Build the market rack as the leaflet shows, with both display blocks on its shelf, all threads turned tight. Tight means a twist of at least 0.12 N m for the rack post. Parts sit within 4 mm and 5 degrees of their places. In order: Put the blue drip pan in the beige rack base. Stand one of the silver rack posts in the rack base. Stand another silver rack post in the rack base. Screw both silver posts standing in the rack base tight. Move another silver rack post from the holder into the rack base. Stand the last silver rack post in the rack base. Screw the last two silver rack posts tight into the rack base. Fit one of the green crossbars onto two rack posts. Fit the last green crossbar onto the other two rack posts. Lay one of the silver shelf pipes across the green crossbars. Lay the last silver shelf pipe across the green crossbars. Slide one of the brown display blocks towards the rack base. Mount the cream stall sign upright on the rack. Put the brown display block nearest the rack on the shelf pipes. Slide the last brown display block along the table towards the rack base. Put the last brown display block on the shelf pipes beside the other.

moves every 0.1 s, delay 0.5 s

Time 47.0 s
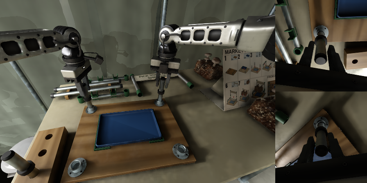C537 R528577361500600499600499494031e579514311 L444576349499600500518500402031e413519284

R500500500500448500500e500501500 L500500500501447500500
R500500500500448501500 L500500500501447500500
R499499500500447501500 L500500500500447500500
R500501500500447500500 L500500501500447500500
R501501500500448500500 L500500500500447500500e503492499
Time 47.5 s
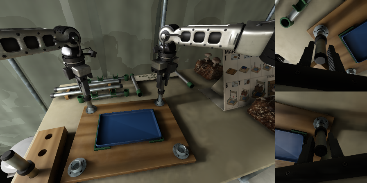C537 R528576361500600499569500573031e580517312 L444576349500600500587500451031e414516283

R500500500500448500500 L500500500500447500500
R500500500500448500500 L500500500500448500500
R500500500500447500500 L500500500500448500500
R500500500499447500500e499500500 L500499500500447500500
R500500500499448500500 L500500500500447500500
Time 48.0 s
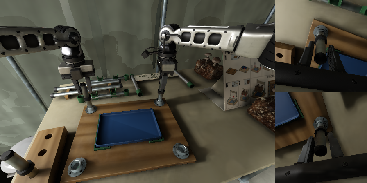C537 R528577361500600499480501598031e581519312 L444576349500600500589500545031e415513283

R500500500500448501500 L500500500500447500500
R500500500500448501500 L500500500501447500500
R500500500500448500500 L500500500500447500500e506491499
R500500500500451500500 L500500500500451500500
R500500500500469500500 L500499500500469500500
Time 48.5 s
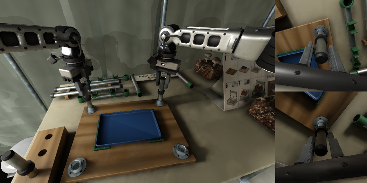C537 R528577361501600499408501539031e581520312 L444576349500600500513500599031e417511283

R500500500500488500500 L500500499500488500500
hold
R500500500500500500469 L500500500500500500469
hold
hold
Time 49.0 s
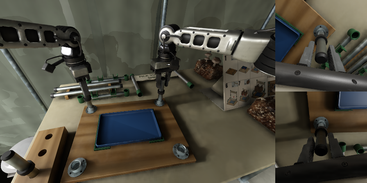C537 R528577361500600499409500458031e581522313 L444576349500600500434500575031e419507283

hold
hold
hold
R500500500500522500500 L501500500500522500500
R500500500500543500500 L501500500500544500500
R500500500500552500500e500496499 L501500500500553500500
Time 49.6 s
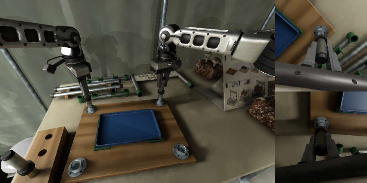C537 R528577361500600499410500456021e581522313 L444576349499600500433500574021e419507282

R500500500500552500500 L501500500500553500500
R500500500500552499500 L500500500500554500500
R500500500500552499500 L500500500500554500500
R500500500500552499500e499494499 L500500500500554500500
R500500500500553499500 L501500500500553500500
R500500500500553499500 L501500500500553500500
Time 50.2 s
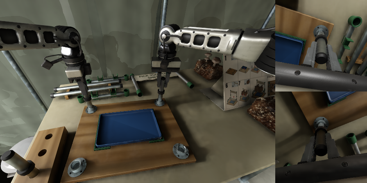C537 R528576361500600499403500523021e581521312 L444576349500600500495500600021e417509283

R500500500500552499500 L501500500500553500500
R500499500499552499500 L501500500500553501500
R500499500499552499500e496494500 L500500500500553501500
R500499500499552499500 L501499500500553500500e500502501
R500499500499553499500 L501499500500553500500
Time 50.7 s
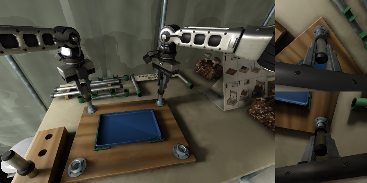C537 R528577361499600500464500593021e581519312 L444576349500600500581500559021e415513283

R500499501499553499500 L501499500500553500500
R500499501499552499500 L501499500500554501500
R500499501499552499500 L501499500500554500500
R500499501499553499500 L501499500500553500500
R500499501499553499500e495493500 L501499500500553500500
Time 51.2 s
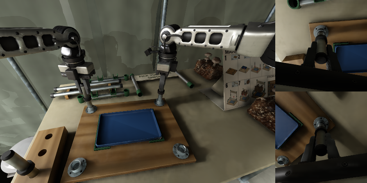C537 R529577361499600500555500583021e581517312 L444576349500600500594500467021e414515283

R500499501499552499500 L501499500500553500500
R500499501499552500500 L501499500500553500500
R501499501499553500500 L501499500500553500500
R501499501499553500500 L501499500500553500500
R501499501499553500500e495492499 L501499500500553500500e501500500
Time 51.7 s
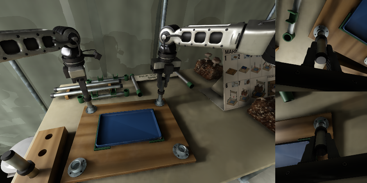C537 R528577361500600500600500502021e580515311 L444577349500600500525500403021e413518284

R501499501499553500500 L501499500500553500500
R501498501499552500500 L501499500500554500500
R501498501499552500500 L501499500500554500500
R501498501499549500510 L501499500500550500510
R501498500499532500500 L501499500500531500500
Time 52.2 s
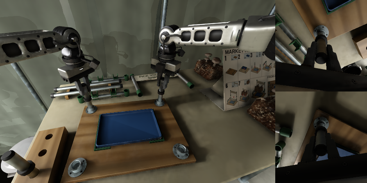C537 R528577361500600500559500419021e579512311 L444577349500600500434500425021e413520284

hold
L499500500500502500500
R500500500500496500500 L499500500500497500500
R500500500500479500500 L499500499500478500500
R500501500500459500500 L500500500500458500500
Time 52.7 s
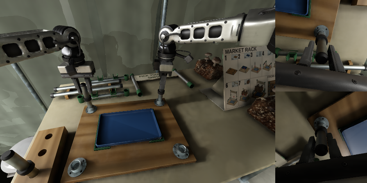C537 R528576361500600500479500402031e578509310 L445576349500600500400500501031e413522284

R500501500500449501500 L500500500500449500500
R500500500500448501500e502504501 L500500500500447500500e502494500
R500499500500448500500 L500500500500447500500
R500500500500448500500 L500500500500447500500
R500501500500448500500 L500500500500447500500
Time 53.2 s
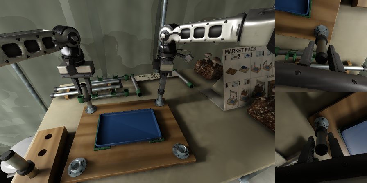C537 R528576361500600499507499400031e578510311 L444576349500600500404500472031e413521284

R500500500500448500500 L500500500500447500500
R500499500500447500500 L500500500500447500500
R500500500500447501500e501503501 L500500500500447500500
R500500500500448501500 L500499500501447500500
R500500500500448500500 L500499500501447501500
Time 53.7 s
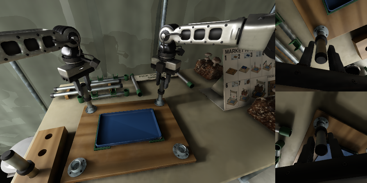C537 R528576361500600499586500449031e579513311 L444576349500600500469500405031e413519284

R500500500500448500500 L500500500500447500500e503493500
R500501500500448500500 L501501500500447500500
R500500500500448501500 L500500500500447500500
R500500500499447500500 L500500500500447500500
R500500500500447500500e500502501 L500500500500447500500
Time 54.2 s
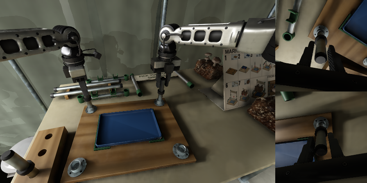C537 R528576361500600499591500542031e580516312 L444576349499600500561501421031e413517283

R499500500500448501500 L500500500500447500500
R500500500500448501500 L500500500501447500500
R500500500500448500500 L500500500501447500500
R500500500500448500500 L499500500500447500500
R500500500500447500500e500501500 L500500500500447500500e506492500
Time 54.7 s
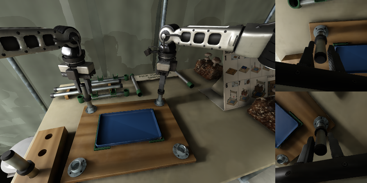C537 R528577361500600499508501600031e581518312 L444576349499600500599501516031e415515283

R500500500500447500500 L500500500500447500500
R500500500500448501500 L501499500500447500500
R500500500499448501500 L500500500500447500500
R501500500500448500500 L500500500500447500500
R500500500500448500500 L500500500500447500500
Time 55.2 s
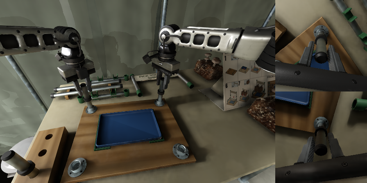C537 R528577361500600499423501563031e581520312 L444576349499600500542500591031e416512283

R500500500500451500500e500501500 L500500500500450500500
R500500500500469500500 L500500500500468500500
R500500500500488500500
R500500500 L500500500
R500500500500500500469 L500500500500500500469
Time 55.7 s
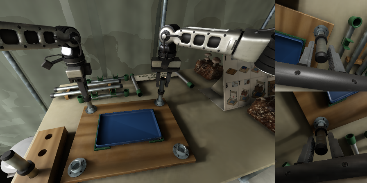C537 R529576361500600499402500482031e581522313 L444576349499600500456500590031e418509283

hold
R500500500
hold
hold
hold
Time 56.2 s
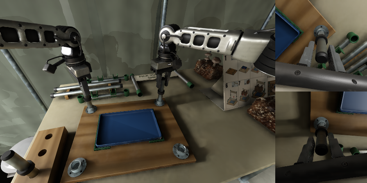C537 R528576361500600499411500455021e581522313 L444576349500600500433500574021e419508283

R500500500500522500500 L500500499500522500500
R500500500500543500500 L500500499500544500500
R500500500500552500500 L500500499500553500500
R500500500500552499500e499494499 L500500500500554500500
R500500500500552499500 L500500500500554500500
R500500500500552499500 L500500500500553500500
R500500500500553499500 L500500500500553500500
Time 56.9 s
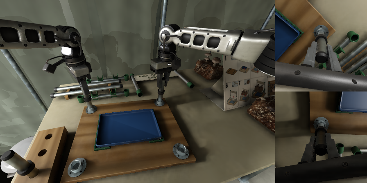C537 R528577361500600499403500476021e581522313 L444576349499600500450500586021e418509283

R500500500500553499500 L500500500500553500500e498503500
R500500500500552499500 L500500500500553500500
R500499500500552499500e497494500 L500500501500553500500
R500499500499552499500 L500499501499553500500
R500499500499552499500 L500499501500553500500
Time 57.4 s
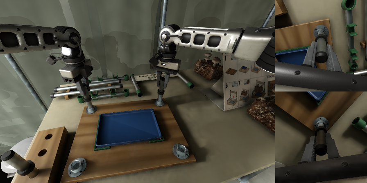C537 R528577361499600499424500565021e581520312 L444576349499600500544500590021e416512283

R500499500499553499500 L500499501500553500500
R500499500499553499500 L501499501500553500500
R500499500499552499500e496493500 L501499501500553501500
R500499500499552499500 L501499501500554501500
R500499500499553499500 L501499501500554501500
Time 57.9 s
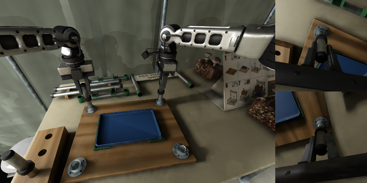C537 R528576361499600500510500599021e581518312 L444576349500600500599500514021e414515283

R500499500498553499500 L501499501500553501500
R500499501498552499500 L501499500500553501500
R500499501499552500500e495493500 L501499500500553501500e501500501
R500499501499553500500 L502499500500554501500
R500499500499554500500 L502499500500554501500
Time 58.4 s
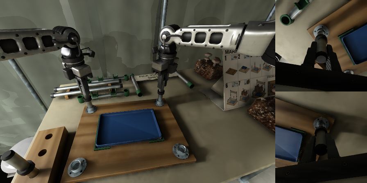C537 R528577361500600500588500548021e581516311 L444576349500600500567500426021e413518283

R500499499500554499500 L500499500500555500500
R500499500500555499500 L499499500500555500500
R500499501500554499500 L498499501500555500500
R500499500500554499500e495491499 L500499500500554500500
R499499500500554499500 L500499501500554500500
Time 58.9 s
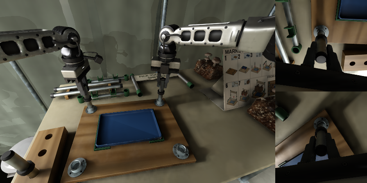C537 R528577361500600499590500457021e579513311 L444576349499600500477500403022e413519284

R500499500499551499500 L500499500499551500500
R500499500499533500500 L500499500500534500500
hold
L501499500500504500500
hold
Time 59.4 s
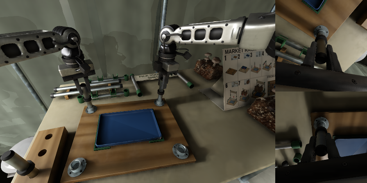C537 R529577361500600500516500401022e578510310 L444576348500600500407500464022e412522284

hold
R500499500500502500515 L500499500500502500515
hold
R500500500499501499500
R500501500 L500501500
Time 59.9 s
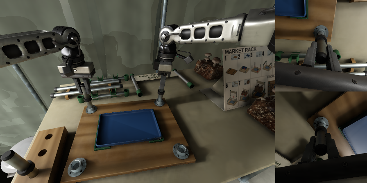C537 R528577361500600500479500402021e578509310 L444576349500600500400500501021e412522284

R500499500 L500499500
R500492500 L500490500
R500484500 L500479499
R500477499 L500471498500498500500
R500472499 L499468496500496500500e502481496
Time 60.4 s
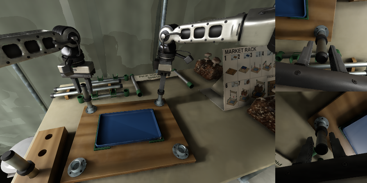C537 R528577361500600499477499403036e578509310 L444576349500600500400500503036e412522284

R499469500 L497472489500489500500
R499468500 L494479481500482500508
R500471500 L492487473500474500500
R500476500 L492492468500468500500
R500486500 L491496465499466500500
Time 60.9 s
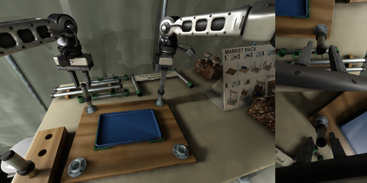C537 R529567361501600499477499403036e577506309 L444565348500600500400500500036e413516283

L490497465499466500500
L490497465500465500500
L491497465500465499500e478492474
L491497465499465499500
L491497465499465500500
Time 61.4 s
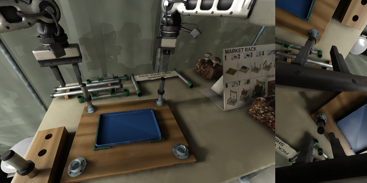C537 R528554361500600499477499403036e576501308 L440558333500600500411500454044e401511273

L490497464499465500500
L490498464500465500500
L490499465500465500500
L491499465500466500500e486499470
L491501465499466500500e487500470
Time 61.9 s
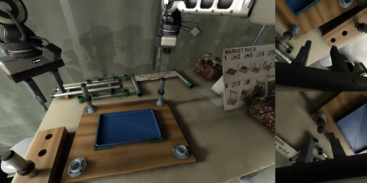C537 R528554361500600499477499403036e576501307 L435556315500600500457500410044e390508259

L491503465499465500500e487504470
L491507467500465500500e487508471
L492511470500467500500e489511474
L494514477500471500500e492511480
L495514485499477500500e494509486
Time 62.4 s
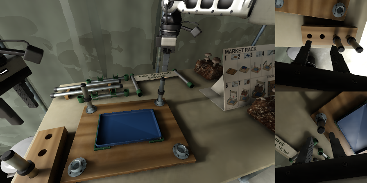C537 R528554361500600499477499403036e576501308 L430556295500600501519500402044e381508243

L498509492499487500500
hold
L500500500
L500500501500500500500
L500500500
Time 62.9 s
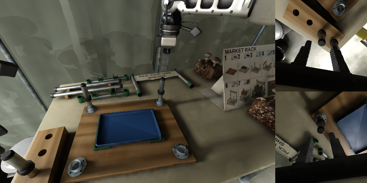C537 R528554361500600499477499403036e576501307 L426562281500600500570500428044e376513231

hold
L500501500
L499508501
L499518501500501500500
L499525500
L499527500
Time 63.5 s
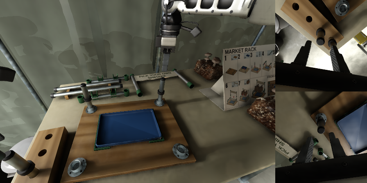C537 R528554361501600499477499403036e576501307 L427563281500600500571500430044e375513230

L500526500
L500524501
L500519500
L500514500
L500507500
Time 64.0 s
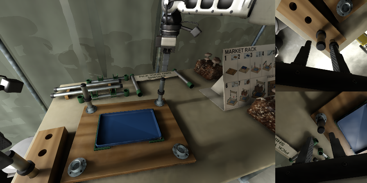C537 R528554361500600499477499403036e576501307 L426572281500600500570500429044e374517231

hold
hold
L500499500500500500460
L500500500500500500460
L500500500500500500471
